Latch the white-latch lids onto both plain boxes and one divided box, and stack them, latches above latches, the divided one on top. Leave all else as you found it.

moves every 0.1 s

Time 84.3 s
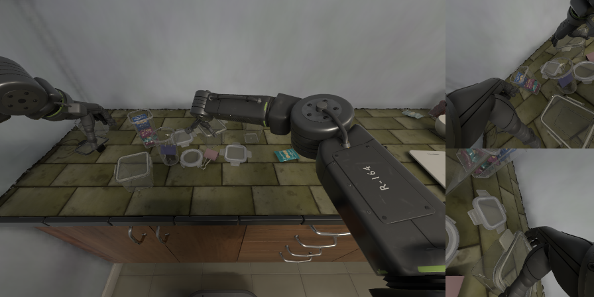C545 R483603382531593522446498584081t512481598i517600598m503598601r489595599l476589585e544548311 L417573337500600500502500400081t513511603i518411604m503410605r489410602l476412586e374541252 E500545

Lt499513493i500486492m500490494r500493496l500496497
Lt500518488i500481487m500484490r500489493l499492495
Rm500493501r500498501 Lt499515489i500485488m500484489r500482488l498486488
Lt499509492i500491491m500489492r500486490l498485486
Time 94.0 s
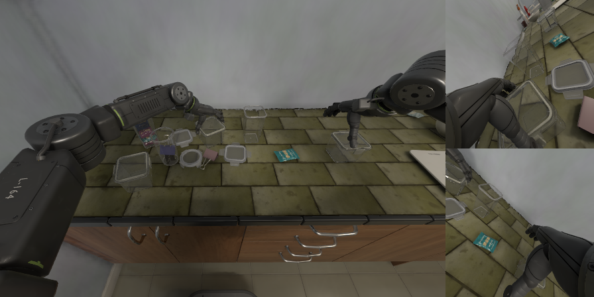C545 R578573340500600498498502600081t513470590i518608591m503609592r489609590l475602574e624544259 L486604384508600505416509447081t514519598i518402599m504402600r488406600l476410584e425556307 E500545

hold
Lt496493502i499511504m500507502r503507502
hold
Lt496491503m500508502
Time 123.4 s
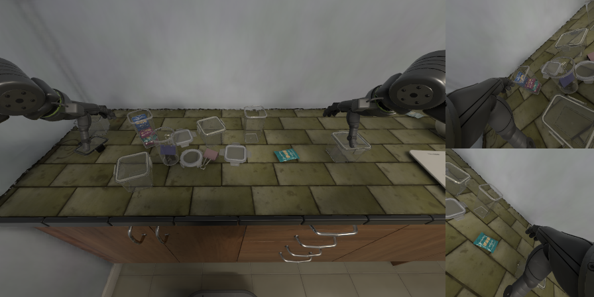C545 R578573340500600498498502600081t513470590i518608591m503609592r489609590l475602574e625544259 L415574337500600500502500400081t512528593i518394593m503393594r489393591l475399575e374543252 E500545

hold
hold
hold
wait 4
B500500502
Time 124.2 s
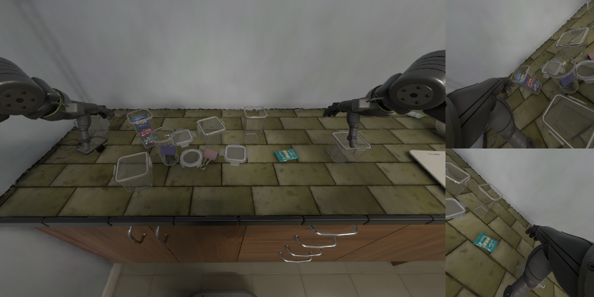C545 R578573340500600498498502600081t513470590i518608591m503609592r489609590l475602574e625544259 L415574337500600500502500400081t512528593i518394593m503393594r489393591l475399575e374542252 E500545

B498498508
B497496518
L501499499 B495495528
B493493537
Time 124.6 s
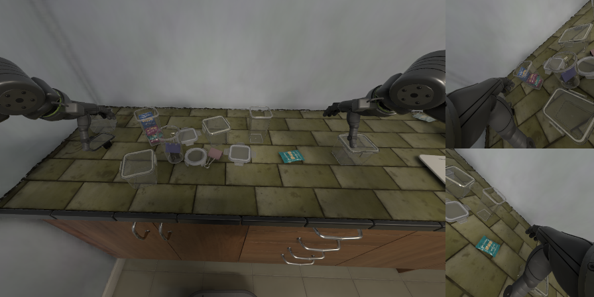C545 R578573340500600498498502600081t513470590i518608591m503609592r489609590l475602574e625544259 L415574337500600500502500400081t512528593i518394593m503393594r489393591l475399575e373542251 E500545

B492491545
L500499498 B491490553
B490489559
B488487566
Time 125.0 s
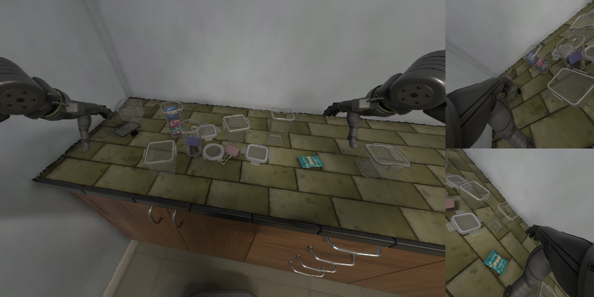C545 R578573340500600498498502600081t513470590i518608591m503609592r489609590l475602574e625544259 L416574337500600500502500400081t512528593i518394593m503393594r489393591l475399575e374542252 E500545

B487486571
B487485576
B487485579
B486484581
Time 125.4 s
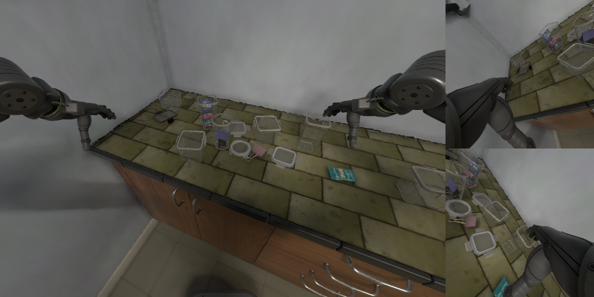C545 R578573340500600498498502600081t513470590i518608591m503609592r489609590l475602574e625544260 L416574337500600500502500400081t512528593i518394593m503393594r489393591l475399575e374542252 E500545

B486484582
B486484582
B486484581
B486484578
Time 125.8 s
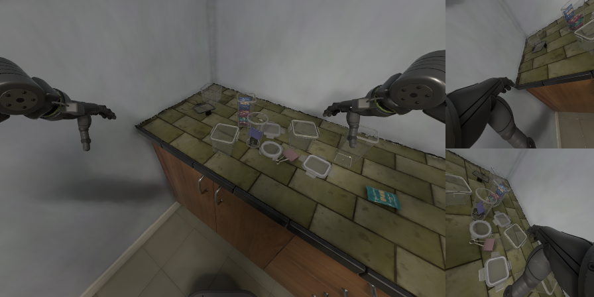C545 R578573340500600498498502600081t513470590i518608591m503609592r489609590l475602574e624544262 L416574337500600500502500400081t512528593i518394593m503393594r489393591l475399575e374542247 E500545

B487485574
B488486570
B489488565
B490489558
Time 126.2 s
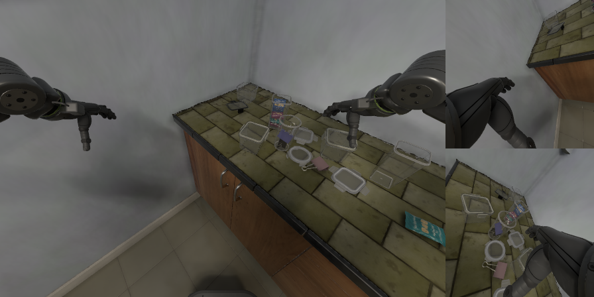C545 R578573340500600498498502600081t513470590i518608591m503609592r489609590l475602574e625544260 L415574337500600500502500400081t512528593i518394593m503393594r489393591l475399575e373542252 E500545

B491490550
B493492543
B494494534
B495495525
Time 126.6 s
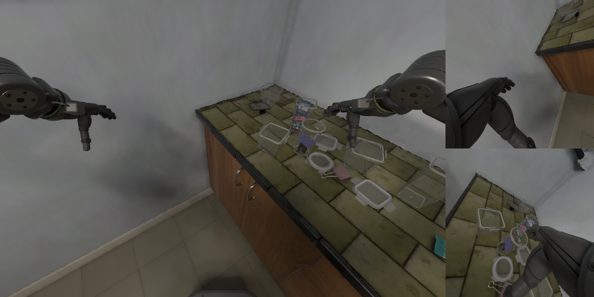C545 R578573340500600498498502600081t513470590i518608591m503609592r489609590l475602574e625544260 L415574337500600500502500400081t512528593i518394593m503393594r489393591l475399575e373542252 E500545

B497497516
hold
hold
hold
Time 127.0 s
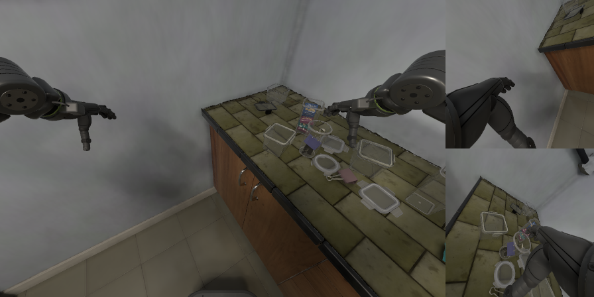C545 R578573340500600498498502600081t513470590i518608591m503609592r489609590l475602574e625544260 L416574337500600500502500400081t512528593i518394593m503393594r489393591l475399575e374542252 E500545

R510504500500495500500t500501501r500499501l500501498 B500500501
R522509501500489500500t500505504i500498502m500498501
R538516503499481500500t500501501i499500500m500499500
R550522506499474500500t500506504i500497502m500498501
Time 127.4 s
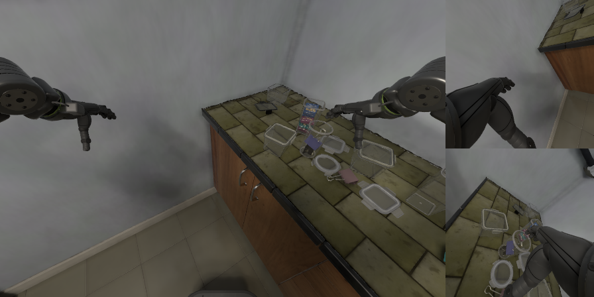C545 R584576341501600498487503599081t513473593i518607592m503608593r489608590l475601574e626546256 L416574337500600500502500400081t512528593i518394593m503393594r489393591l475399575e374542252 E500545

R558526507499470500500t500499499i500500501m500500501
R561527508499469500500i500500501
R561527507499468499500t500497498
R561527507499468498500i500500499
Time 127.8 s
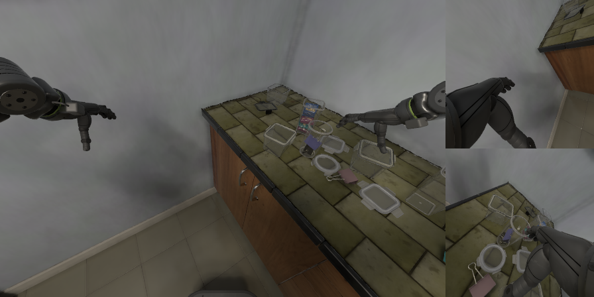C545 R601584344501600496457504590081t513473592i518607593m503608593r489608591l475601574e627550254 L415574337500600500502500400081t512528593i518394593m503393594r489393591l475399575e373542252 E500545

R560527507500468498500
R558526507500469498500e488500538
R549522506500473499500e485500541
R538516505500479498500e483499537
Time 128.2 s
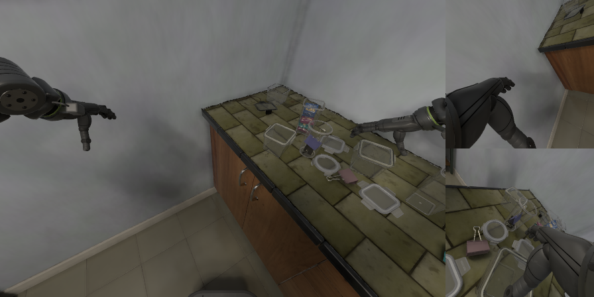C545 R624594347504600495425506566081t513472592i518607592m503608593r489608591l475602574e623550264 L415574337500600500502500400081t512528593i518394593m503393594r489393591l475399575e373542252 E500545

R522509502
R510503500500494498500
hold
hold
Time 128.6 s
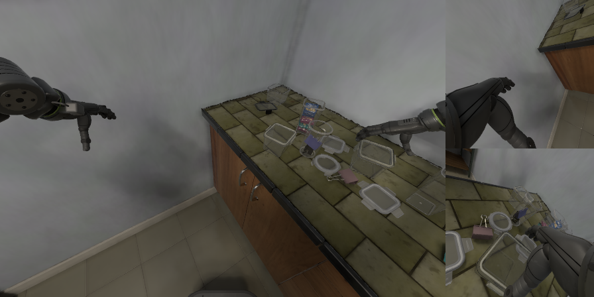C545 R630596348505600496418507557081t513472592i518607592m503608594r489608591l475602574e620550270 L415574337500600500502500400081t512528593i518394593m503393594r489393591l475399575e373542251 E500545

hold
hold
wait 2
R500500498
hold
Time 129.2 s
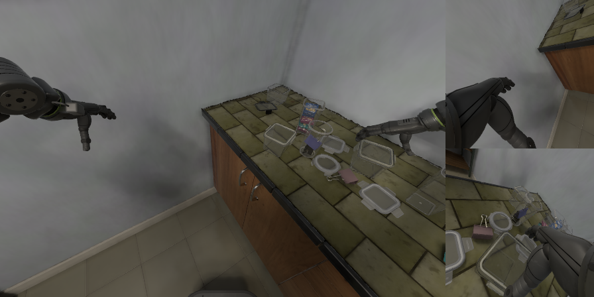C545 R630597348506600496418507557081t513472592i518607592m503608594r489608591l475602574e620550271 L415574337500600500502500400081t512528593i518394593m503393594r489393591l475399575e373542252 E500545

hold
hold
R499503499
R499508498
R499514498501501500500
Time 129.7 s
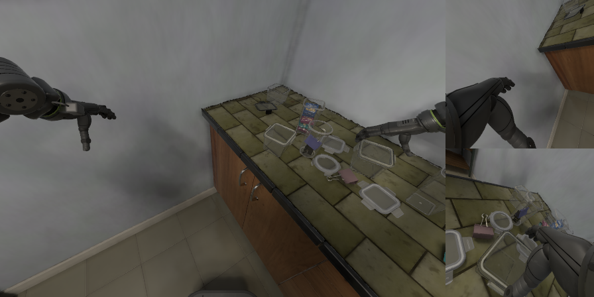C545 R630597348506600496418507557081t513472592i518607592m503608593r489608591l475602574e620551270 L415574337500600500502500400081t512528593i518394593m503393594r489393591l475399575e373542252 E500545

R499518498
R498518497
R499515497
R499509498
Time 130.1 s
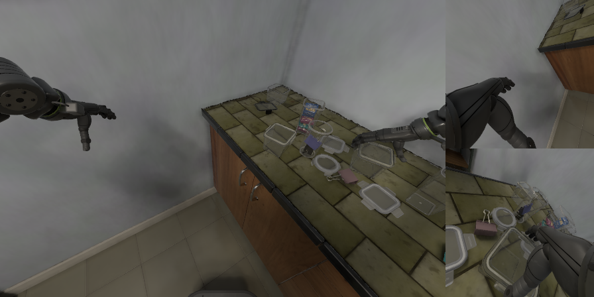C545 R629604347506600496418507557081t513472592i518607592m503608593r489608591l475602574e621553269 L415574337500600500502500400081t512528593i518394593m503393594r489393591l475399575e373542252 E500545

hold
hold
hold
Rt494502502i501495505m500495506r499495506
Rt487512507m500491506r499490507
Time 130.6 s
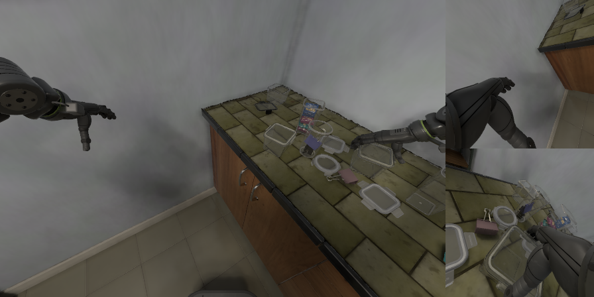C545 R629605347506600497418507557081t512472592i518606593m503607594r489608591l475602574e621553269 L415574337500600500502500400081t512528593i518394593m503393594r489393591l475399575e373542252 E500545

Rt489520510i501488507m500487506r499485507
Rt491520508i501494504m500485504r500484506
Rt491523506i499494504m500484504r501484505
Rt492524506i499493505m499484504r501484504
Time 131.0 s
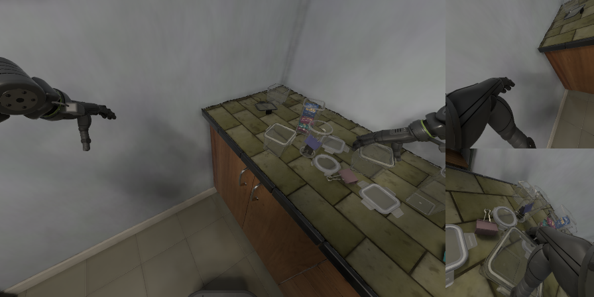C545 R630605347506600497418507558081t500478596i519601597m504600599r488594599l475602574e621553269 L416574337500600500502500400081t512528593i518394593m503393594r489393591l475399575e374542252 E500545

Rm499484503r502484503
Rt497524506m498484503r502484503
Rt499526507r502484503
Rt499529507r502484503
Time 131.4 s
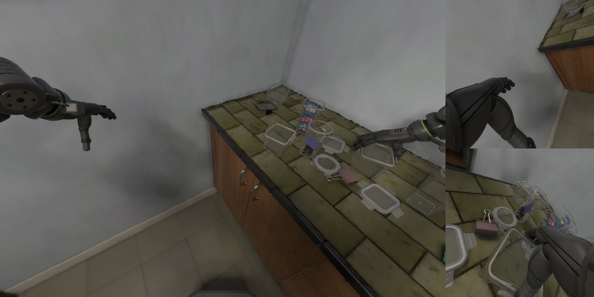C545 R629605347505600497418506557081t497480596i519601598m503598600r488592599l475602573e621553269 L416574337500600500502500400081t512528593i518394593m503393594r489393591l475399575e374542252 E500545

Rt500531507r502487503
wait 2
Rt499515505i500496502m499492502r501493502
R499500499t499500500i500499500m500499500r500499500l500500501
Rt500499499i500500499m500500499r500500499l500501499
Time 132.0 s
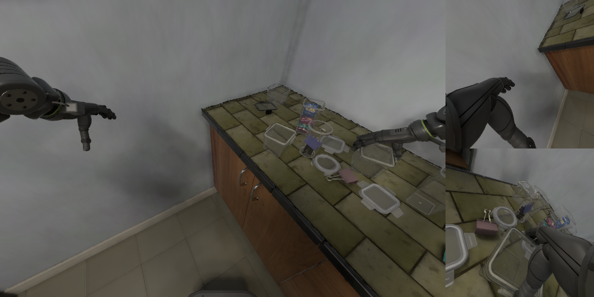C545 R630605347505600497418506557081t498481596i519603597m503600600r488594599l475602573e621553270 L415574337500600500502500400081t512528593i518394593m503393594r489393591l475399575e373542252 E500545

R500499499500500500500t499498498i500501499m500501499r500501499l499502498
R500499500500497501500t499497498i500502499m500501499r500501499l499503497
R501499500501495502500t499497498i500503499m500501499r500502499l499502497
R501499501502493502500t506494498i499505496m500503497r501507496l499502497
